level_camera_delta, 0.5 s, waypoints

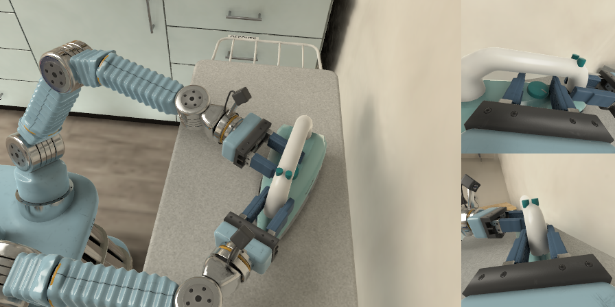R 95 609 385, 57 0 82, 82 -6 -57, 35. L 124 603 459, 82 9 -57, -57 1 -82, 48. Camera 1574, 2 78 63, 100 -2 0

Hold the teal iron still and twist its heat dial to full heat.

R501503499500500501496 L501504500500460499500
